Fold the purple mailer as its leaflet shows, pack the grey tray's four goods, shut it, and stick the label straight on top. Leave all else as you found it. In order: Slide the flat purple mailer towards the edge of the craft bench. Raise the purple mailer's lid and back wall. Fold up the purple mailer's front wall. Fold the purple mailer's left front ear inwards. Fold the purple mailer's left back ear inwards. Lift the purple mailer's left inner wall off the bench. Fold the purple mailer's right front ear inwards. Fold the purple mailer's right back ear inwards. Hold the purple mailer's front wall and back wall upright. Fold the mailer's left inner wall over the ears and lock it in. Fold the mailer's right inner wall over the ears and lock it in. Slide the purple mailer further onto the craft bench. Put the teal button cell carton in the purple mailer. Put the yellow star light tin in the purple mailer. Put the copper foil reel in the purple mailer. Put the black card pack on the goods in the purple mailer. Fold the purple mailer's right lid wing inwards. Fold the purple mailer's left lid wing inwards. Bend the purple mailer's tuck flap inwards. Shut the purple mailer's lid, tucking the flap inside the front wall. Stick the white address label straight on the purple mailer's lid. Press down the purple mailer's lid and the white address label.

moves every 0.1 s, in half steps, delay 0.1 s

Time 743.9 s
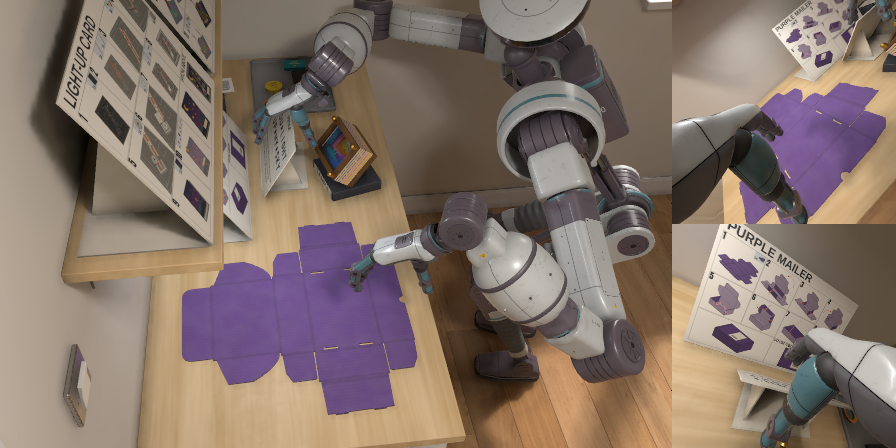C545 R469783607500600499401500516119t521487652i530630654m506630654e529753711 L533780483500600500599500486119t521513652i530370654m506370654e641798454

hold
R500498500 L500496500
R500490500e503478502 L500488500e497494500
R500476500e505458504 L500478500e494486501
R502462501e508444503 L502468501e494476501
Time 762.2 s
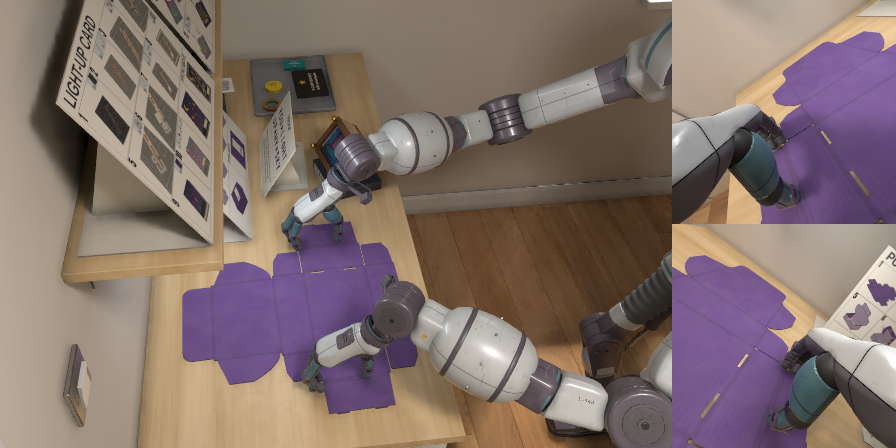C545 R492812545508600502401508485076t521510654i530607655m506606654e611768608 L507811447507600501599493515077t521490653i530392655m506394654e632769400

R544504495 L541504495
R546504494500502497500 L542504493500502497500i500503500
R548502495m500499500 L545504493
R548502495 L546504494i499502500
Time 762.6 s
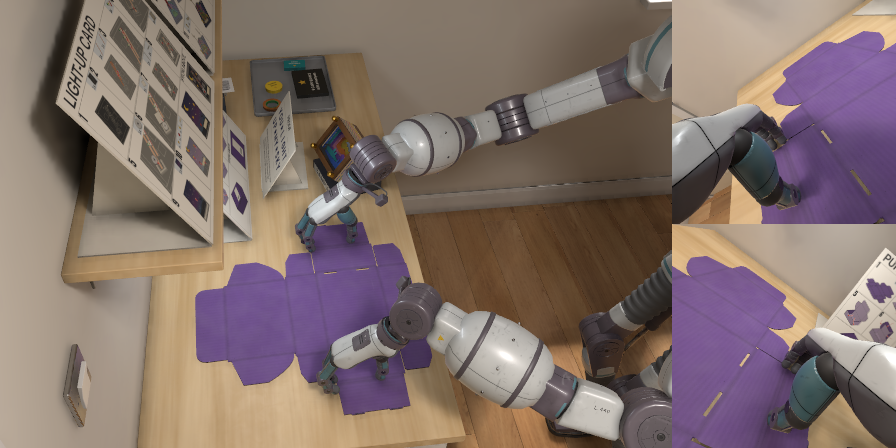C545 R501812544508600501401508486076t521510654i530607655m506607654e616770612 L515811446507600501599493515076t521490653i530394654m506394654e638771396

R551502495i501498499 L548504493501502496500
R551502495 L548504493
R551502495 L548502493
R551500495500502497500i500499500 L549504494
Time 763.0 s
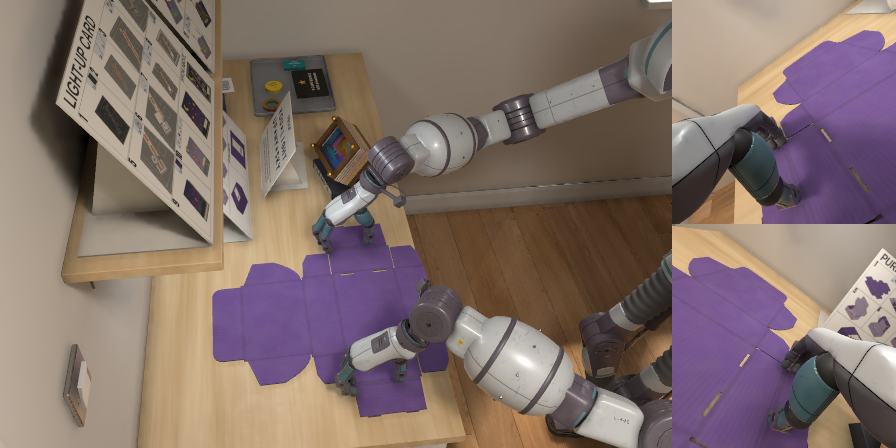C545 R511812543508600501401508486076t521510654i530606654m506606654e622773616 L524811445508600501599492513076t521490653i530395654m506394654e645773391

R551500495 L549504494
R548500495 L546504494500502497500
R546502494501500498500i500500501 L545504493
R544502495 L542502493i500500501
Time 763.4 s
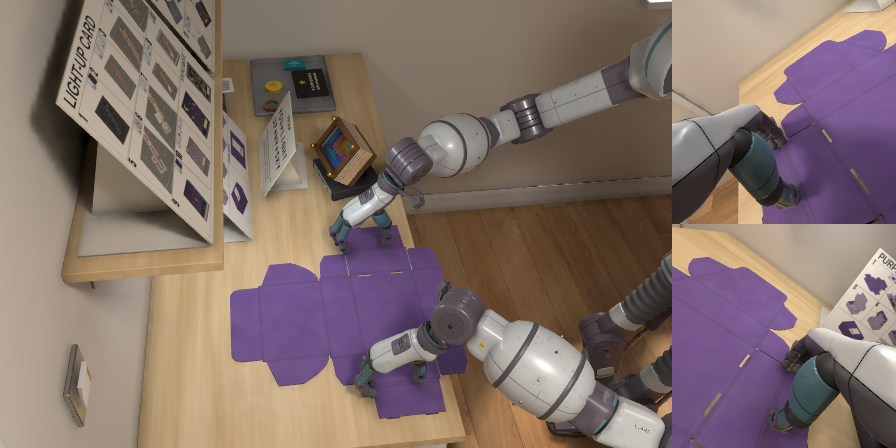C545 R521812542509600501401509487075t521510654i530606654m506606654e628775620 L534811444508600501599492513076t521490653i529395654m506394654e652774386

R542504496501502498500 L539504494
R540504497i499500500 L537502497501502498500
R537504497 L535504496i501500500
R530504497i500499500 L528504496
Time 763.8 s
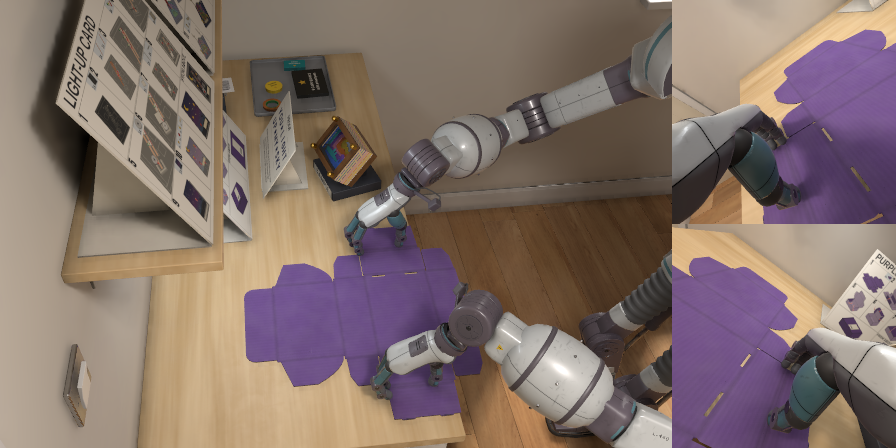C545 R530812541508600501401508488076t521510654i530607655m506607654e633777622 L541811443508600501599492512076t521490653i530394655m506393654e659774382

R517504497i500499500
L506504499i500501499
hold
hold
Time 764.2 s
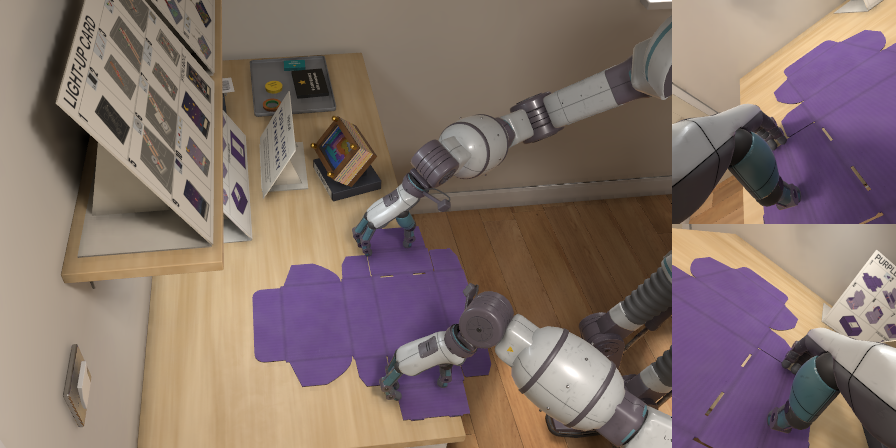C545 R534812541508600501401508488076t521510654i529607655m506607654e635777623 L545811442508600501599492512076t521490653i530394655m506394654e662774381

R497490500i500499500 L494478498
R496474499 L483454500
R508462493498498499500 L455440511
R531464485500494497500 L431450527500502500500
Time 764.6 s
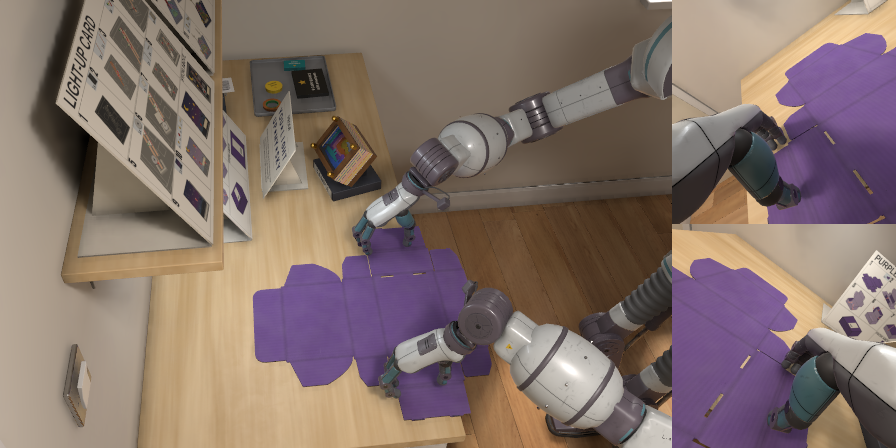C545 R533809541509600501401509488076t521510654i529606655m506606654e634777623 L544806442508600501599492512076t521490653i530394654m506394654e659773381

R553476482501492498500 L413470541499504502500i500499500
R564488477501490498500 L407486546499506504500e419490553
R573496474500490497500 L405498549e422490557
R574496473501488496500 L403496548499504504500
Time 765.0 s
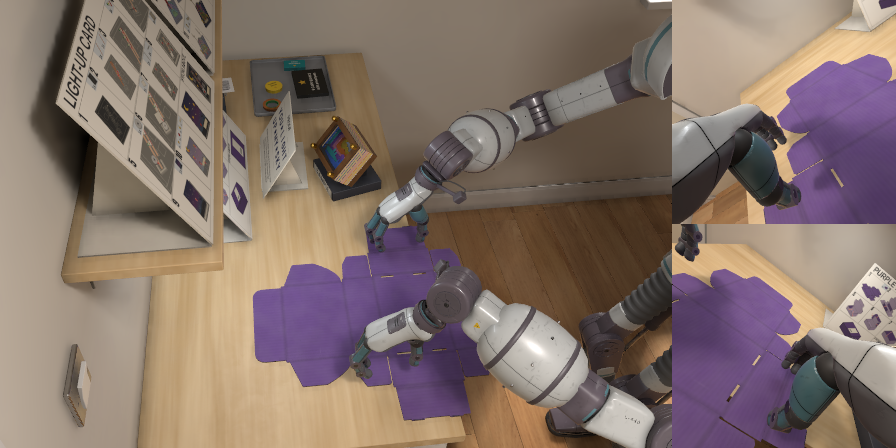C545 R543804537509600502402509483075t521510654i529606655m506606654e636776625 L528799449508600501599492509076t521490653i530394654m506394654e644771390

R574496473501488496500 L402498550499506504500
R573498474501490496500 L400498549501506506500
R570496475500490497500 L402498550501504506500
R573496474500490497500e516502509 L403498548500504507500
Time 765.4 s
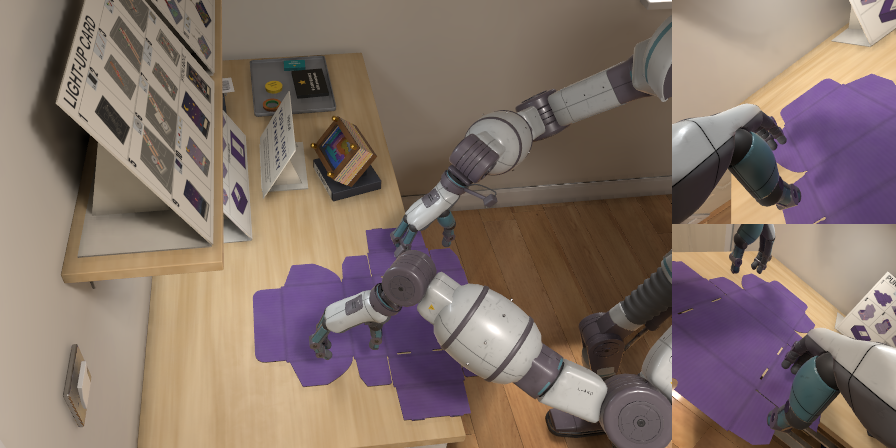C545 R558803531511599503404511476075t521510654i529606655m506606654e641778627 L508799459506600501600494505076t521490653i530394654m506394654e628768403

R573496474501488496500e514502508 L403496548498504506500
R573496474501488496500e515504503 L403498548498504506500
R572498473501490496500 L402498550500504507500
R570504475500490497500 L403500548500506507500
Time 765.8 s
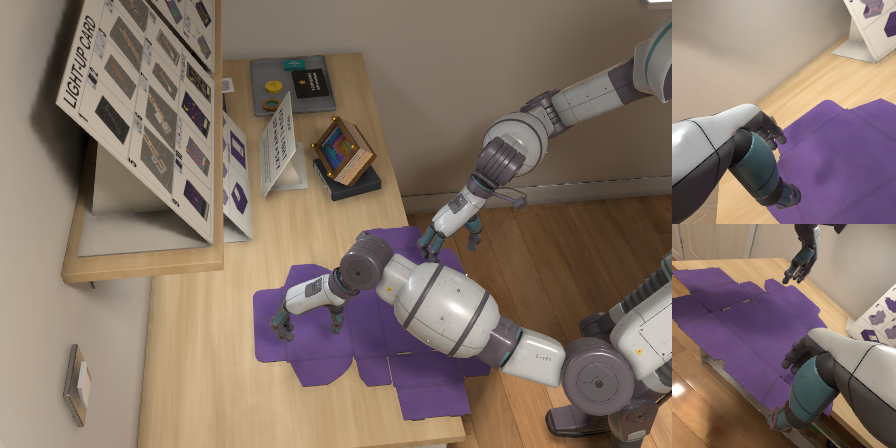C545 R573802526512599505406513468075t521510654i529606655m506606654e644779628 L488798470504600500600496502076t521490653i530394654m506394654e613761418

R554520477 L404498546
R536534482500496497500 L409496543500504507500
R521536485 L430498535
R509526491 L452500522499502504500
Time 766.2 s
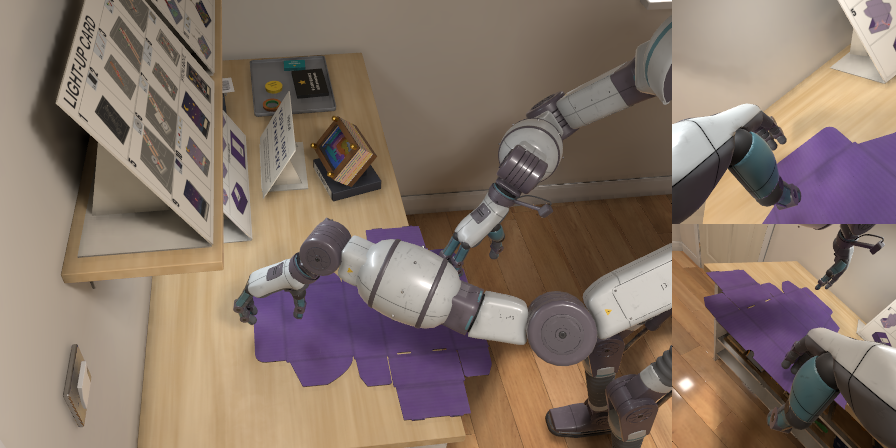C545 R584806521513599505408514464075t521510654i529606655m506606654e649781627 L468798479502600500600498499076t521490653i530394654m506394654e600750436

R505514494 L476500510
L492500501
R500500500 L500502500500500503500
hold
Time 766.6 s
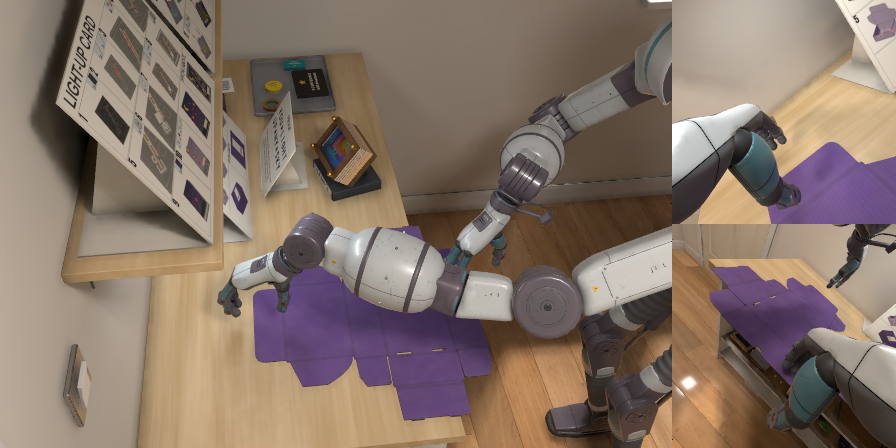C545 R586809520513599505408514463075t521510654i529606655m506606654e651783627 L462797483501600500600499498076t521490653i530394654m506394654e595744443

hold
hold
Lt506497501i500496500m500499500
Lt538477499i501483499m500486502
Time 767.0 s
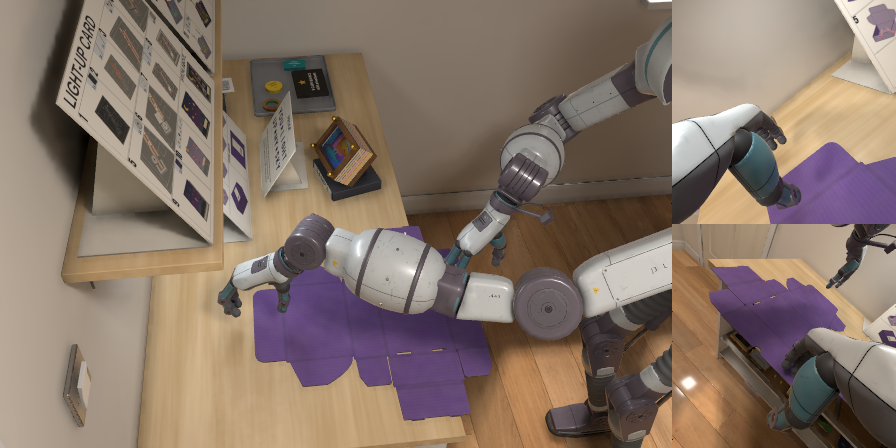C545 R585809520513599505408514463075t521510654i529606655m506606654e651782627 L462798483500600500600500498076t521490653i530394654m506394654e596745442

Lt564447484i504451484m500465501
Lt563421461i506441472m500439488
Lt526410445i506455472m500439477
Lt489427450i504477481m500455473
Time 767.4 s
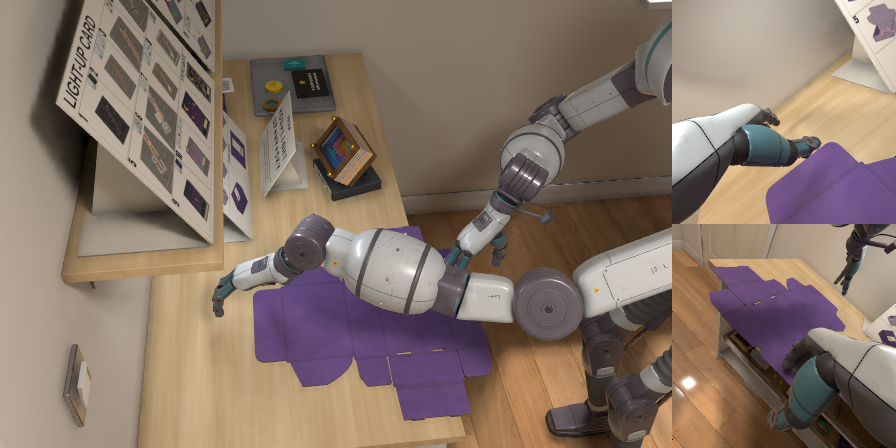C545 R586809520513599505408514463075t521510654i529606655m506606654e651782627 L462798483500600500600500498067t593429631i535340636m506345651e596745442

Li502489490
Lt484485490i500498498
Lt496498499i498520513m501510507
Lt503504504i496551518m501540519
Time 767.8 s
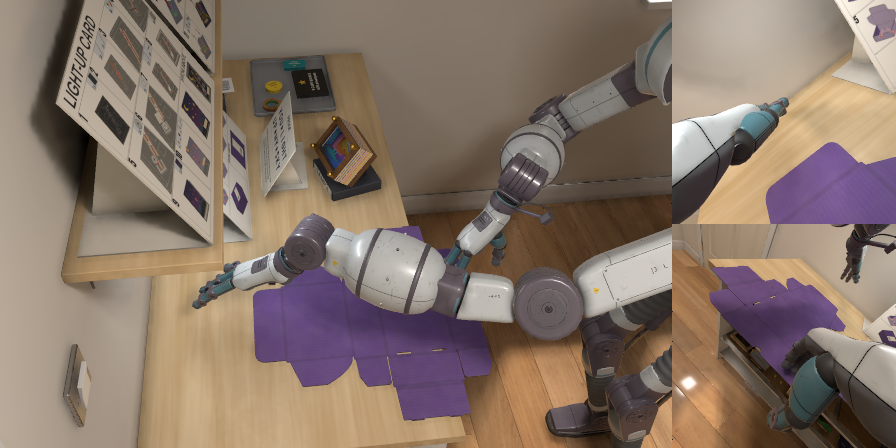C545 R586809520513599505408514463075t521510654i529606655m506606654e651782627 L462797483500600500600500498032t575373591i537326623m506313629e596745442

Lt505507506i496562507m501566513
Lt507507505i498551495m500561501
Lt506505502i499525492m500538493
Li500509496
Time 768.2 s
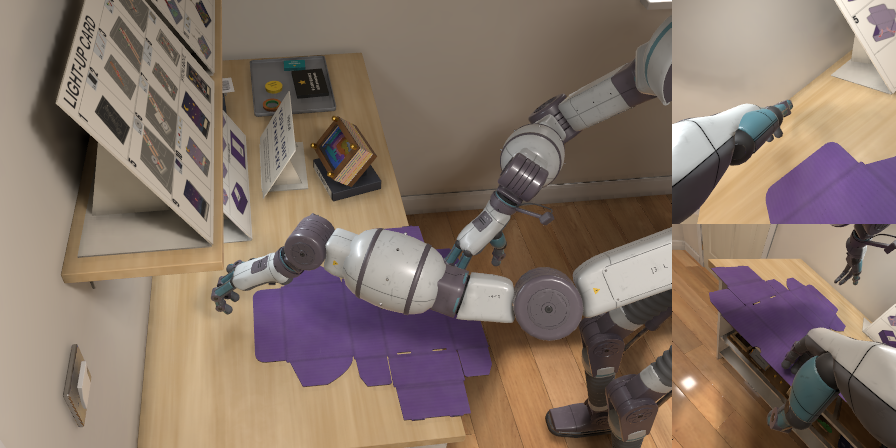C545 R586809520513599505408514463075t521510654i529606655m506606654e651782627 L462798483500600500600500498000t581380597i533394633m507383643e596745442

Lt502502501i500503498m500508496
hold
R500508500
R500520500
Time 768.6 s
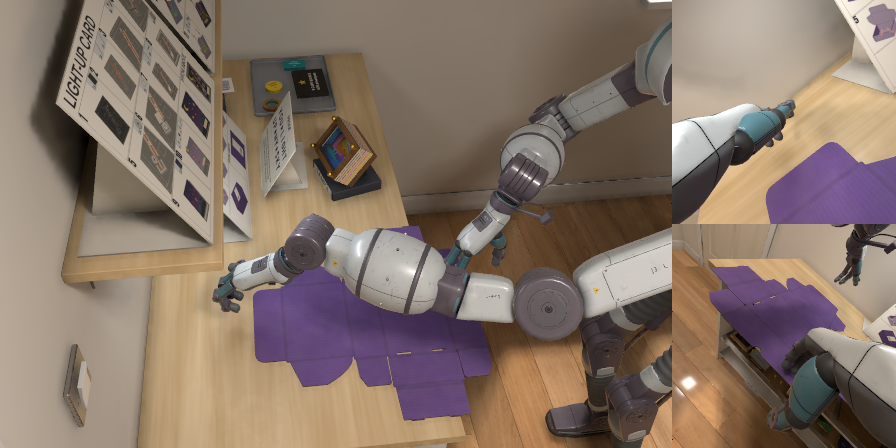C545 R585809520513599505408514463075t521510654i529606655m506606654e651782627 L462798483500600500600500498000t584382598i533399630m507394638e596745442

R500532500 Lt500500501
R500534500i500501500
R501526498 L500514500
R501512498 L500536500
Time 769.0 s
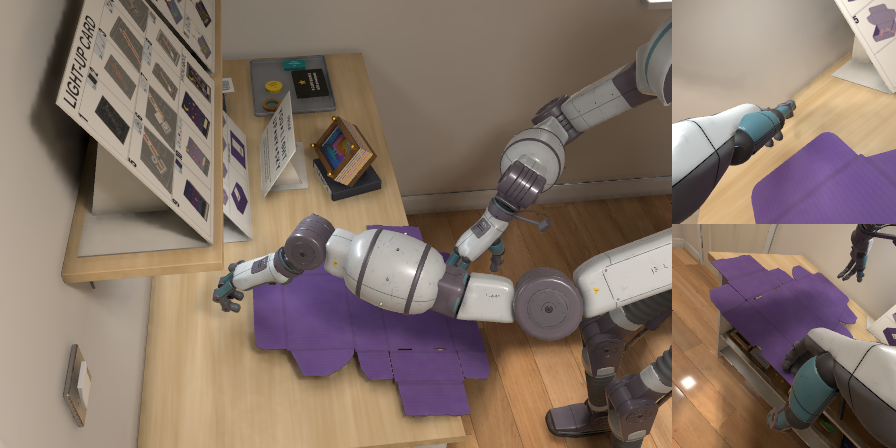C545 R585815520513599505408514463075t521510654i529606655m506606654e653783627 L462798483500600500600500498000t584382598i533399630m507395637e596745442

R500504500m500501500 L503560500
L506570499e508516506
L522560501
L544536505
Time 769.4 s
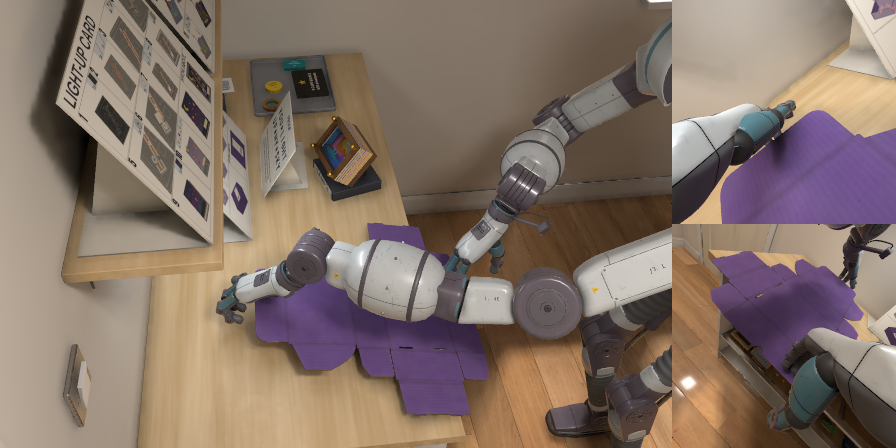C545 R586816520513599505408514463076t521510654i529606655m506606654e654783627 L463810483500600500600500497000t584382599i533399630m507395637e597747444

Rm500501501 L551506508
L536478504
L518470503
hold
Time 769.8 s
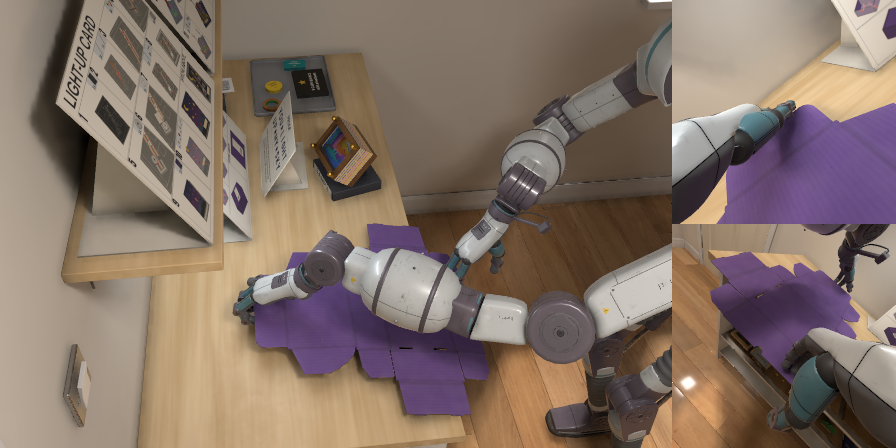C545 R586816520513599505408514463076t521510654i529606655m506606655e654783627 L471809484499600500600501498000t584382599i533399630m507395637e603755437

Rm500501500
L500500500
hold
Rm500502500
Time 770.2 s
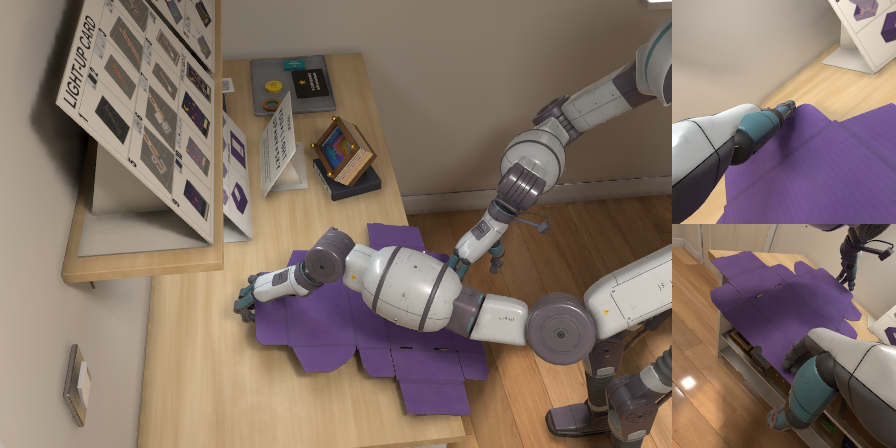C545 R586816520513599505408514463076t521510654i529606655m506606655e654783627 L471808484500600500600500498000t584382599i533399630m507395637e603755436

hold
R499496502i500498500m500499500
R499474502t500504500i500495500m500495500
R494448508
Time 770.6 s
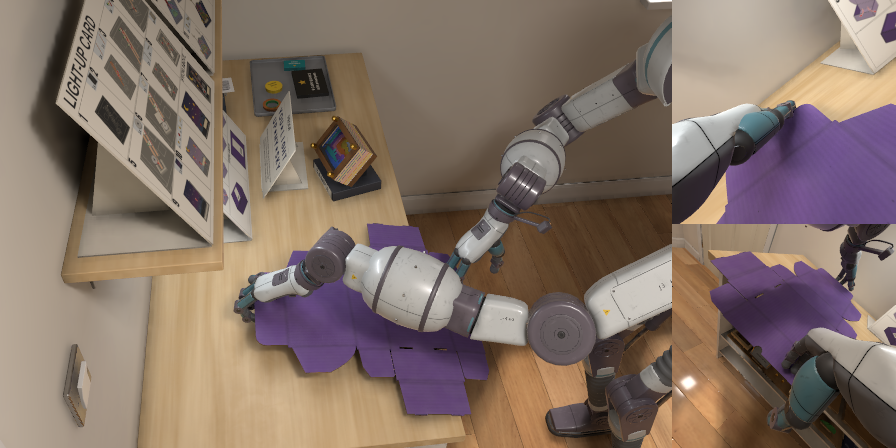C545 R586815520513599505408514463075t521510654i529606655m506606655e654783627 L471808484500600500600500498000t584382599i533399630m507395637e603755436

R472434522499498502500i500495500m500495500e465474517
R446440537498498503500t500503500i500496500m500496500e463462527
R422462549496496505500t500503500
R408482554498496506500t500504500
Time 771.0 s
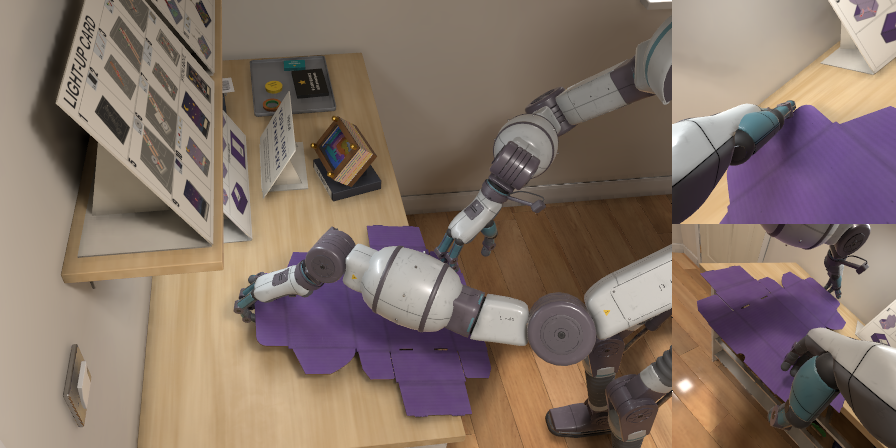C545 R578803525511599504408512462065t521514654i529599655m506600655e648779630 L471808484500600500600500498000t584382599i533399630m507395637e603755436

R400496559498496506500t500502500i500498500m500499500
R399496557497496508500t501508499i500493499m500496499
R399496557496494509500t500501500i501500500m500499500
R400496559496494509500m500501500
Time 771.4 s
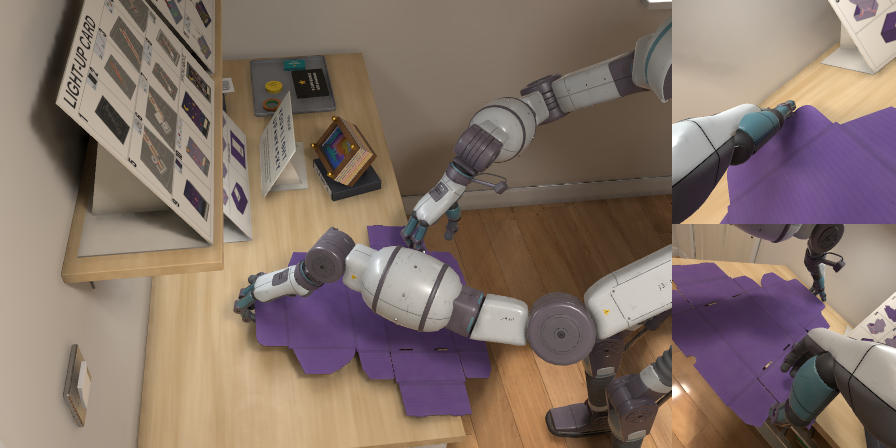C545 R558802537507600503409508459056t522520653i529595654m506597654e644772636 L471808484500600500600500498000t584382599i533399630m507395637e603755436

R402498557497496508500m500502500
R406504555497496508500i500501500
R429526540
R457550525496498505500
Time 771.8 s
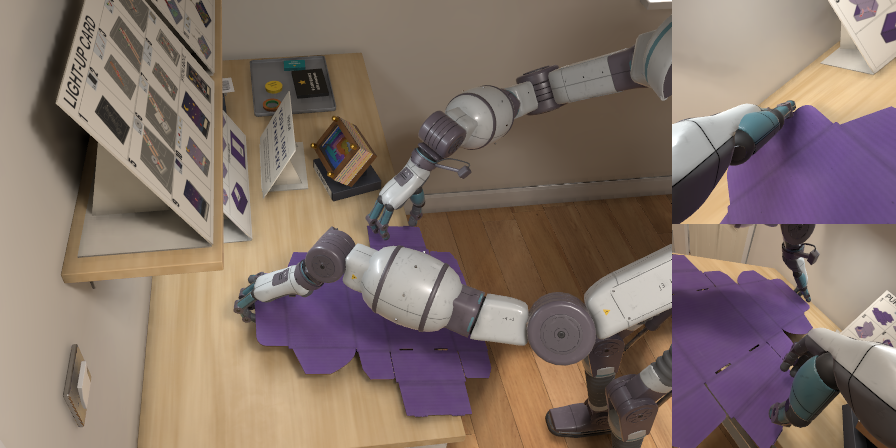C545 R538802548502600501411503455060t521518654i530598655m506598654e640766639 L471808484500600500600500498000t584382599i533399630m507395637e603755436

R483560510
R496550505
R503532500
hold
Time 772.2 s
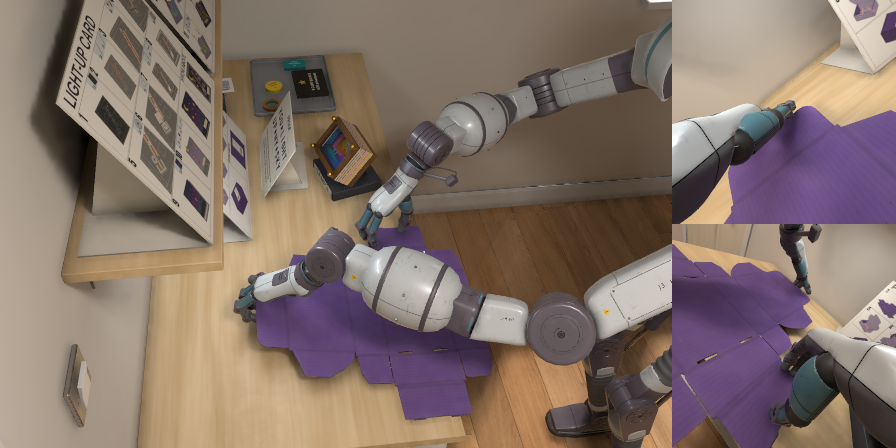C545 R534812551501600500411501455060t521518654i530598654m506598654e641768639 L471808484500600500600500498000t584382599i533399630m507395637e603755436

hold
hold
R503510500
R503516500 Li500501499
R503520500
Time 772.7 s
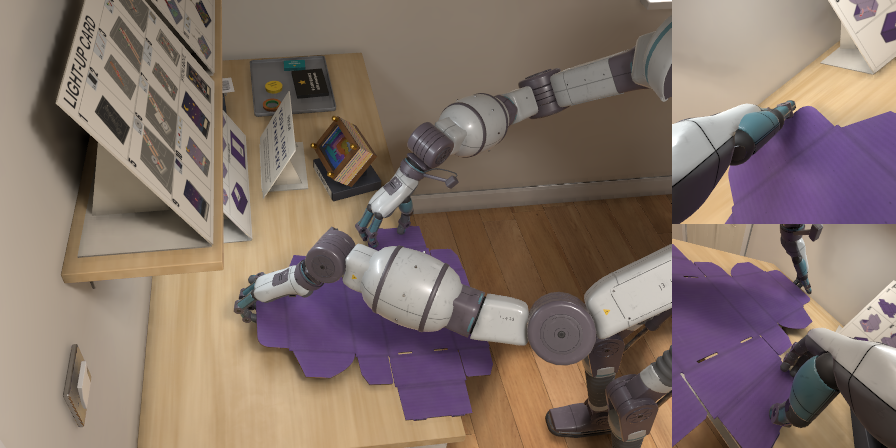C545 R534812551501600500411501455060t521518653i530598654m506598654e642768638 L471808484500600500600500498000t584382599i533399630m507395637e603755437

R503522500
hold
R503524500t501500500
hold
Rm500500501
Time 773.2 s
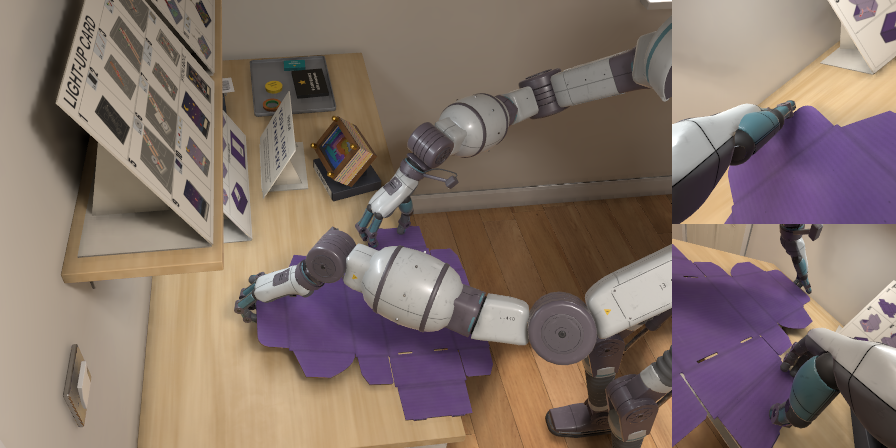C545 R534812551501600500411501455060t521517653i530598654m506598654e642768638 L472808484500600500600500498000t584382599i533400629m507395637e603755437

Ri499501501
Li500499501
Rt502500500
L503486502500500503500
R503526500t502501500m500501500 L514464505501500506500
L531436508500500510500
